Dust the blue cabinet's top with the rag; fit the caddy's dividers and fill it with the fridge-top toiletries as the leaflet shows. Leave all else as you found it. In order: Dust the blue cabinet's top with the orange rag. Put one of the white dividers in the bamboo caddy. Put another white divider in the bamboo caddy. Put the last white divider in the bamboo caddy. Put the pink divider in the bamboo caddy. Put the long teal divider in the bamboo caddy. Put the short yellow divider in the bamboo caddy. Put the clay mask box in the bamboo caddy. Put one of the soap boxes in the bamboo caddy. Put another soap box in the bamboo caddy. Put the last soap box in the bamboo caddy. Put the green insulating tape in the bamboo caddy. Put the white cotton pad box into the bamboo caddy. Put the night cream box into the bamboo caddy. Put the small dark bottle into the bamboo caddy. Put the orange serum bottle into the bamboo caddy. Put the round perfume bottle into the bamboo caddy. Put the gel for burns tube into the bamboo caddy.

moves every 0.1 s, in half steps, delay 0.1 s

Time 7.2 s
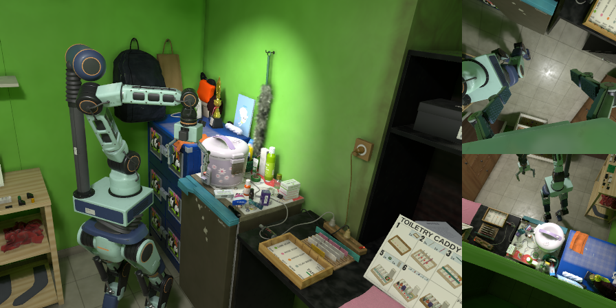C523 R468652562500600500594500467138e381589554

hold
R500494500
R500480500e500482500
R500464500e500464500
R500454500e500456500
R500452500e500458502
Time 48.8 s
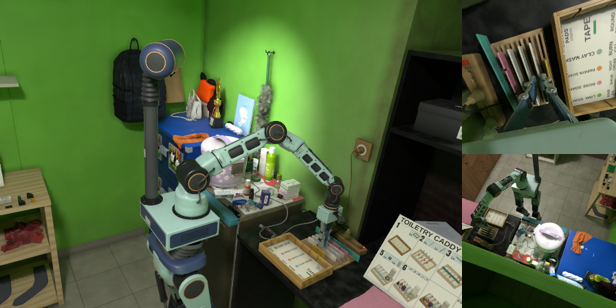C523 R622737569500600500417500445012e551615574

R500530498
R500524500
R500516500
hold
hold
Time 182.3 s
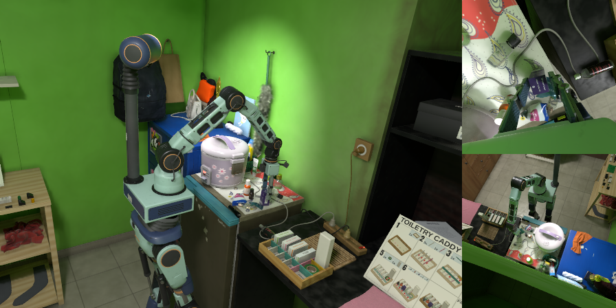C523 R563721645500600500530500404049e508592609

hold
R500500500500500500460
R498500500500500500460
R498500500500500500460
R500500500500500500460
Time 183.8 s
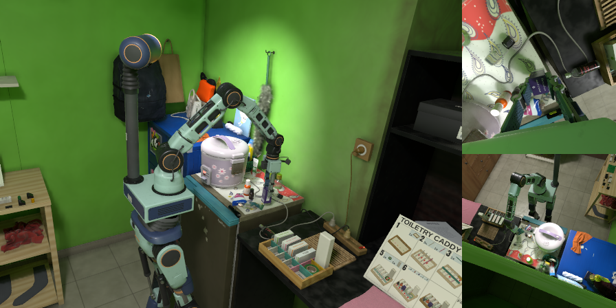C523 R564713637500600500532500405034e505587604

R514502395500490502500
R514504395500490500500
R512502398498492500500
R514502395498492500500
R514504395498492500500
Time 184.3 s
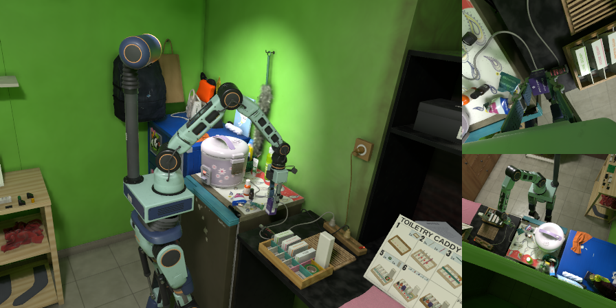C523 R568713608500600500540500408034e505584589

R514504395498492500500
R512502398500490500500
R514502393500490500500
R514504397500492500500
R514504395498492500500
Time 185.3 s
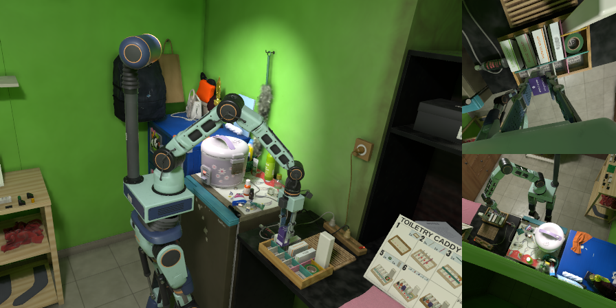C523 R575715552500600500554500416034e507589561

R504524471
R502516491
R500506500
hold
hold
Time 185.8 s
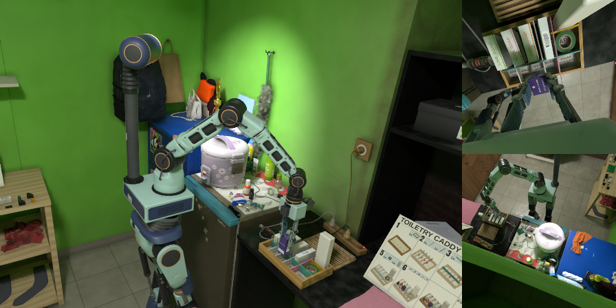C523 R576719546500600500556500417034e509593557

hold
hold
hold
R500510502502500498500
R503524504504500497500
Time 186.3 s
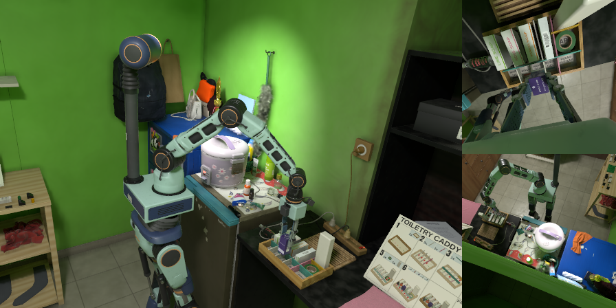C523 R576719546500600500556500417034e509593557

R501532504504500497500
R500532502
R498528502
R500520502
R500512500
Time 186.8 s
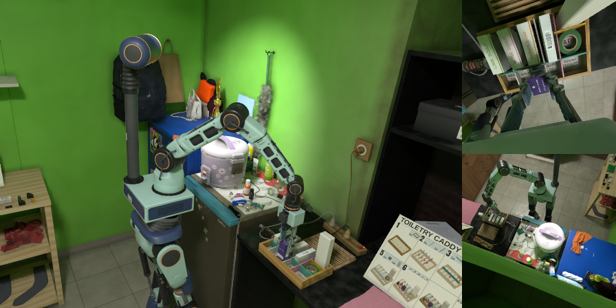C523 R576727547502600502556500417034e511596555

hold
hold
hold
R500508500
R500516500
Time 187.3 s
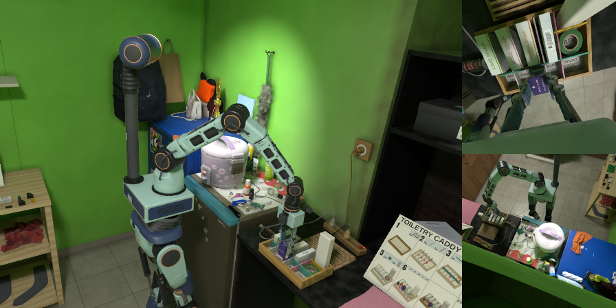C523 R576728546502600502556500417034e512597555

R500522500
R500524500
R500520500
R500512500
R500506500
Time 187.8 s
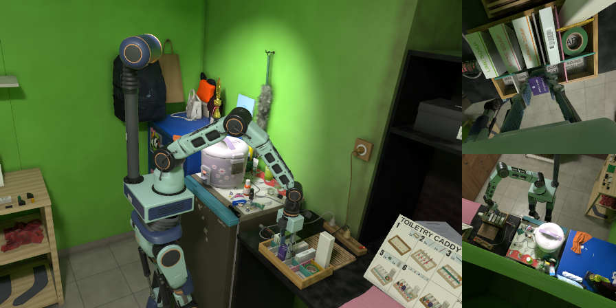C523 R576734547502600502556500417034e514600555

R500504500500500500510
hold
R500502500
hold
hold
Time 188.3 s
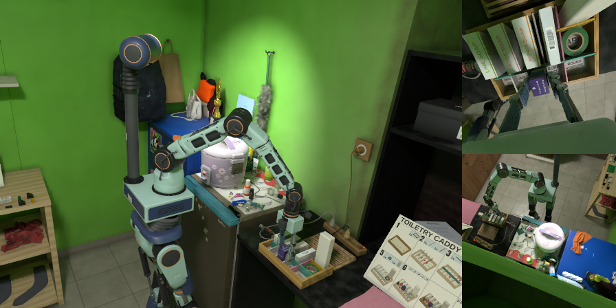C523 R576734547502600502556500417044e514601554

hold
R500484500
R498466502
R496444513500496500500e474466503
R492434530500492500500
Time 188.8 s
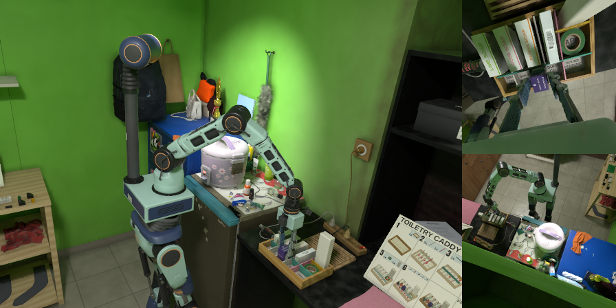C523 R576729547502600502556500417044e513598555

R483446560500484500500
R475472589500476502497
R473482601498472502500
R473482599500472500496
R472482597500474500500
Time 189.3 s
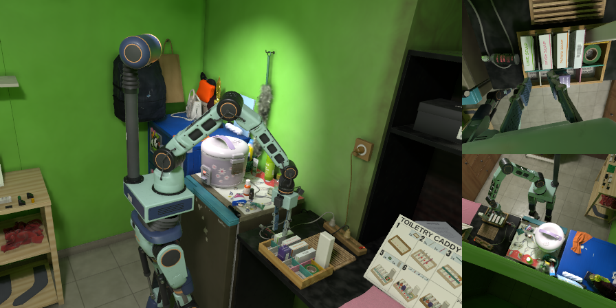C523 R570718567502600501571499430040e506588563

R472482597500474502500
R473484601500472502500
R473484599500472502500
R473482599500472500500
R473482599500474500497
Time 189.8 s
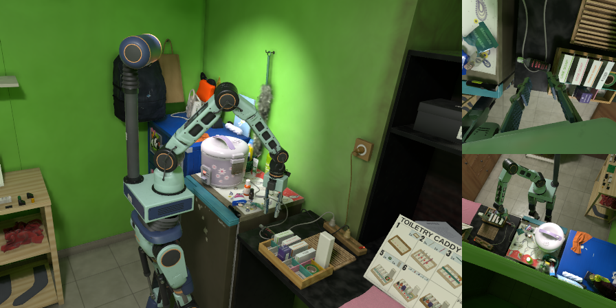C523 R564714592501600501585499448040e502582575

R472482597500474502500
R472482597500472502500
R473482599500472500500
R471482601500472500500
R473482601500474500500
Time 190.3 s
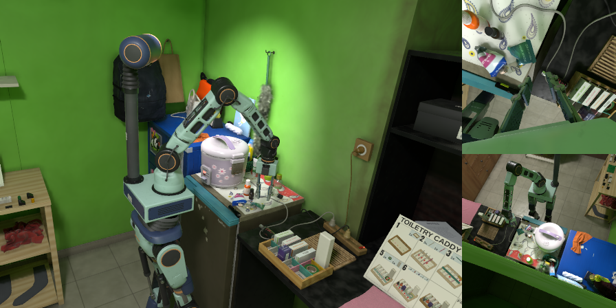C523 R555708622501600500597499474037e499579585

R474484597500474502500
R473484599500472502500e506510531
R472484597500474500500e506512531
R475498589500476500500
R479512578500478500500
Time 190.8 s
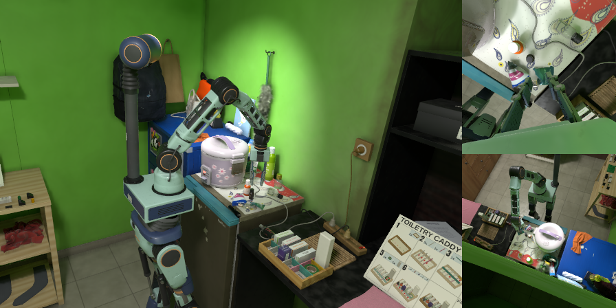C523 R548704648500600500600500499037e500581595

R489526547500486500500
R495530517
R498520500
R500506498
hold
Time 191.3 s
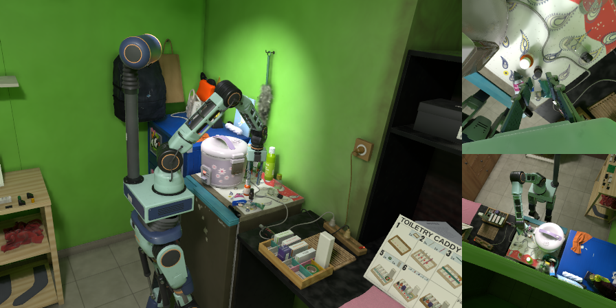C523 R546710657500600499600500508037e503585602

hold
R500514502
R498530502
R498540502
R498540502
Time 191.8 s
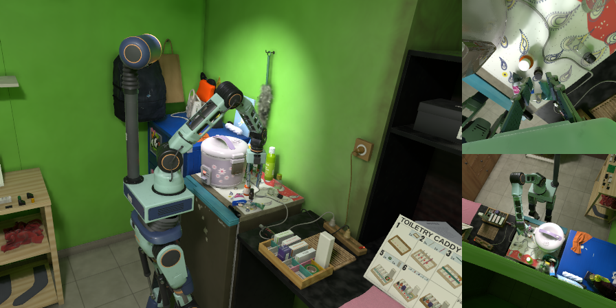C523 R545714657500600500600500507037e505587603

R498536500
R500528500
R500516500
hold
hold
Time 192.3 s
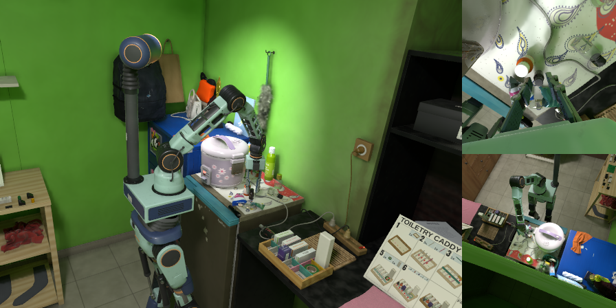C523 R545721657500600500600500507037e508590605

R500498500500500500463
hold
R500500500
hold
hold
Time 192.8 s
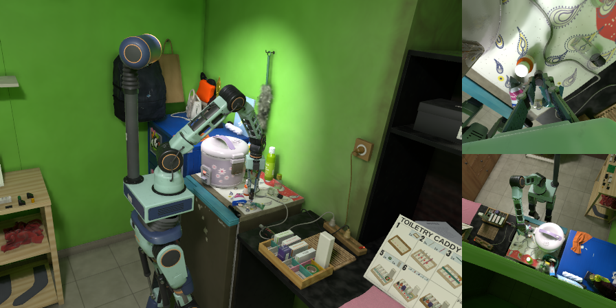C523 R545721657500600500600500507019e508590605

hold
hold
hold
R500484500
R501466496
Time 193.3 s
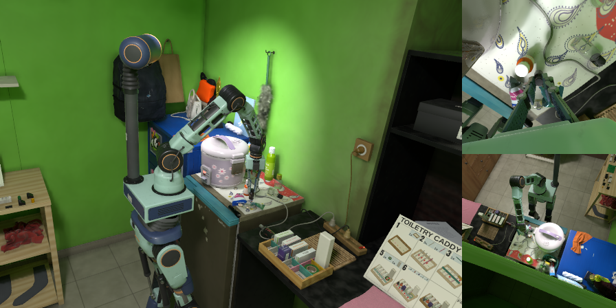C523 R545721657500600500600500507018e508590605

R506460470500506500500
R512464438500512502500
R516480413500514502500
R519494398500516500500
R522502392500518500500
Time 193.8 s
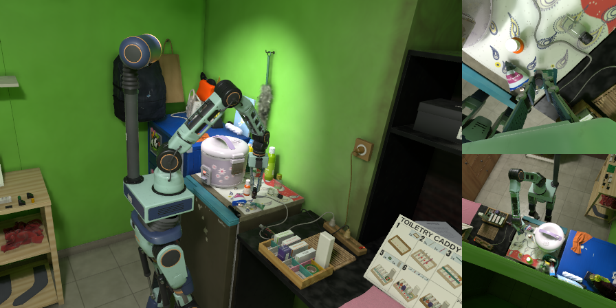C523 R548713643500600500600500499018e503584597

R522504392500518500500
R522504392498518500500
R522502392498518500500
R522502392498518500500
R521504390498518500500
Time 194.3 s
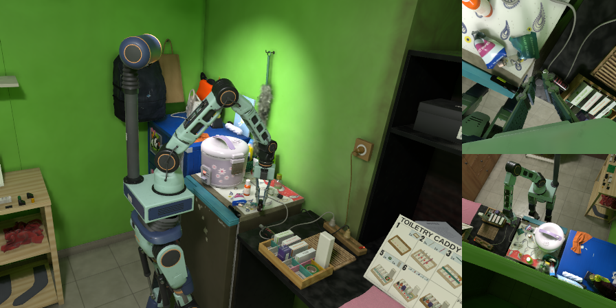C523 R554713613500600500598500482018e500580583

R521502390500518500500
R522502392500518500500
R523502391498518500500e502508447
R522504394498516500500e502510449
R520504396500516500500e502510457
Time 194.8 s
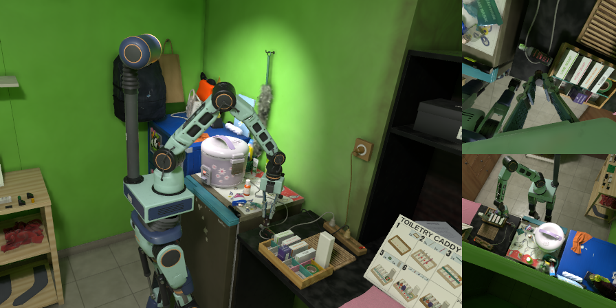C523 R560714583500600500594500465018e500581570

R518506407500516500500
R514516436498512498500
R506524468
R502518491
R500506498500500500500
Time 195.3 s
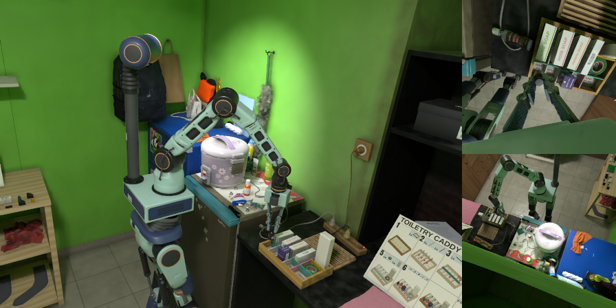C523 R563718565500600500590500456018e501585561

hold
hold
hold
R500510502
R498524500
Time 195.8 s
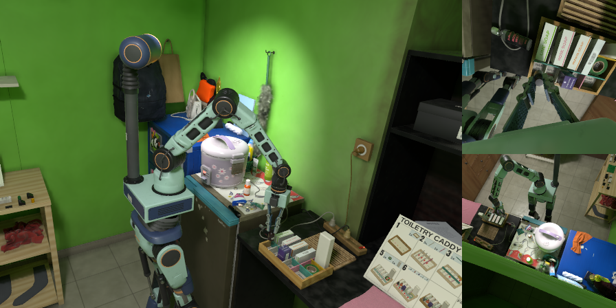C523 R563719565500600500590500456018e502585561

R498532500
R498532500
R500526500
R500520500
R500510500
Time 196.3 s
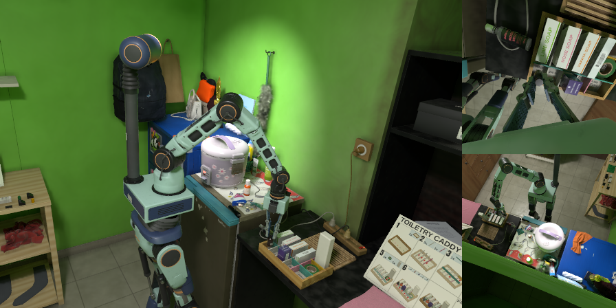C523 R563727565500600500590500456018e506589561

hold
hold
hold
R500508500
R500516500
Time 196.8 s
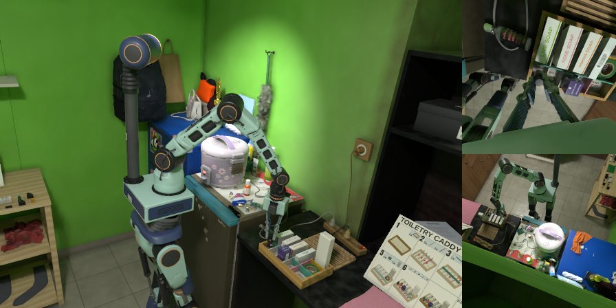C523 R563728565500600500590500456018e507589561

R500524500
R500524500
R500518502
R500512502
R500506500
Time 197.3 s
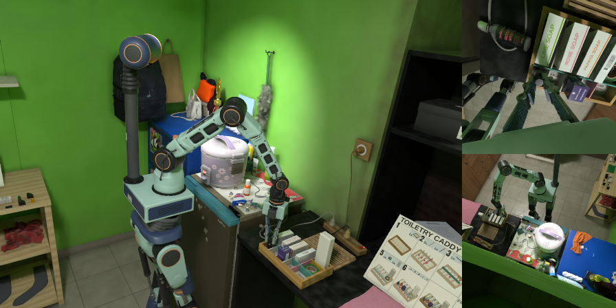C523 R563733566500600500590500456018e510592560

R500502498502500500510
hold
R500500500500500500500
hold
hold
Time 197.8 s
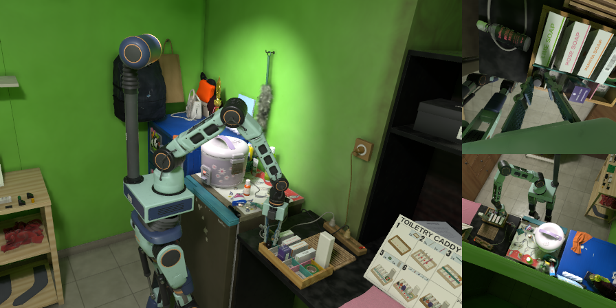C523 R563734566500600500590500456029e510593560

hold
R500484500
R499466504
R492454530502494502500
R485452560504486501503
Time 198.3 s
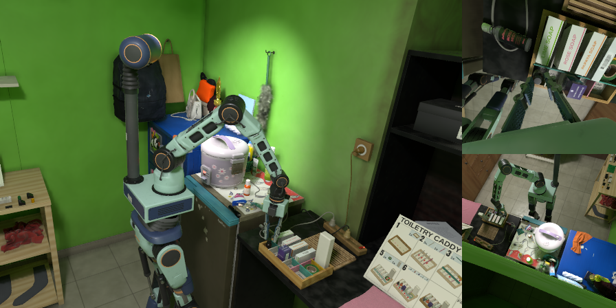C523 R562729567500600501590500457029e508591560

R482458583507480503500
R478466596507476503500
R477470602509476502500
R478470604509476502504
R477470602509476502500
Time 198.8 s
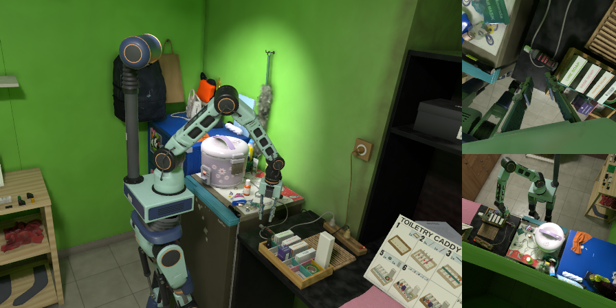C523 R557718591498600507597503476033e502584567

R477470602509476502500
R476470605510476500500
R477470602510476500500
R476470605510476500500
R478470604510476500500
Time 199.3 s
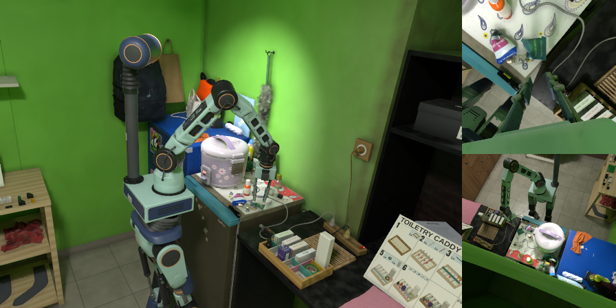C523 R551710619495599513600505499036e500581574

R477470602510476500500e505502515
R477470600510476500503
R479470602510476498500
R477474602510476498500
R479484598510478498500
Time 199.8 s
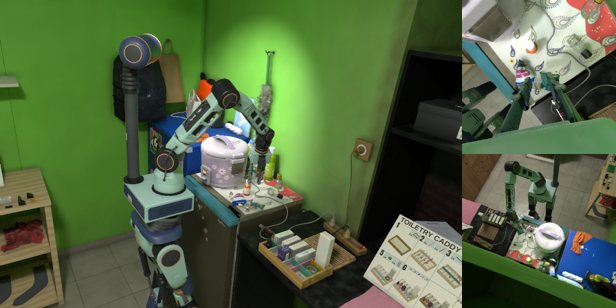C523 R545701647493598520598503522039e501581581

R481500587510482498500
R486518556506490499500
R493528526504496499500
R498520509
hold
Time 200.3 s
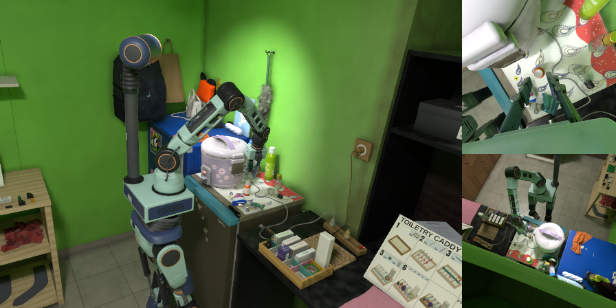C523 R541704664491597524594500533039e506585588

R500500498
hold
hold
hold
R497514507
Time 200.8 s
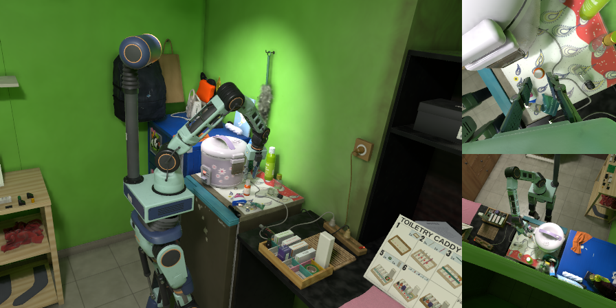C523 R541704664491597525594500533039e506585588

R496528513
R495536515
R495536515
R496534511
R498526509
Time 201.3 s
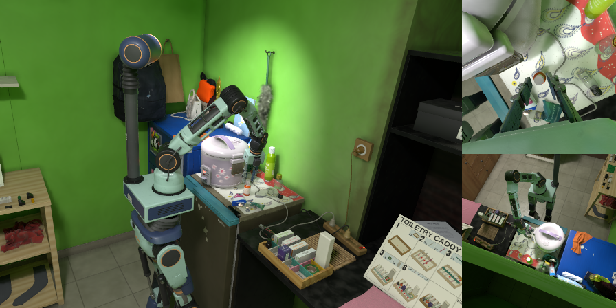C523 R540712667491597525594500533039e510588591

R499516504
hold
hold
R500500498500500500461
hold
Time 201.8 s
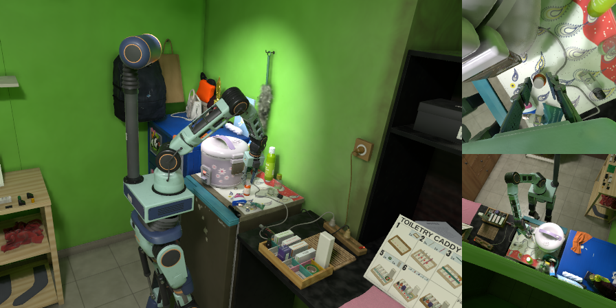C523 R540715668491597525594500533039e511590593

hold
hold
hold
hold
hold
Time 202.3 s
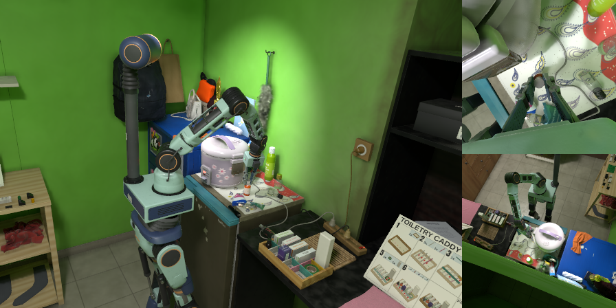C523 R540715668491597525594500533022e511590593

hold
R500484500
R501466496
R509458472
R515460444
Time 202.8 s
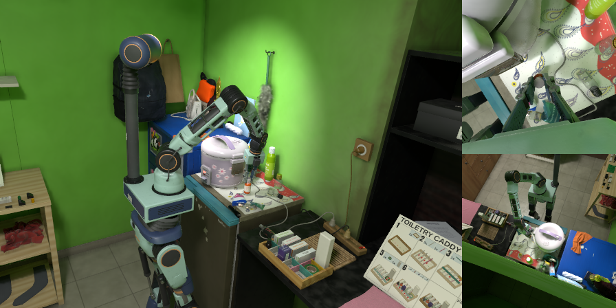C523 R540711667492597525594500533022e509588592

R524472416
R525490401
R528498395
R528498395
R529498397
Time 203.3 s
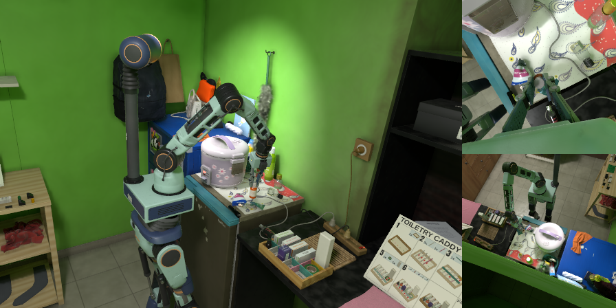C523 R547706642492596525594500533022e504584576

R528498395
R529498397
R529498397e489506445
R528498395e490508447
R528496395498502500500e488510451
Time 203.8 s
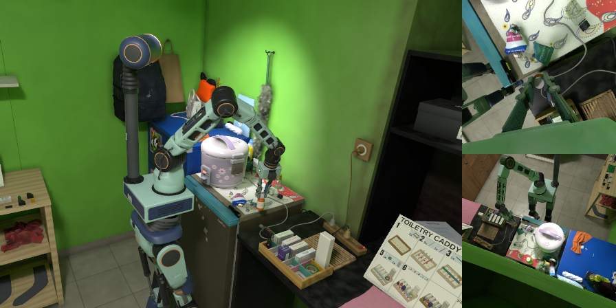C523 R554705613492596525594500533022e500584561

R530496394
R529498397
R529498397
R529498397
R530498394
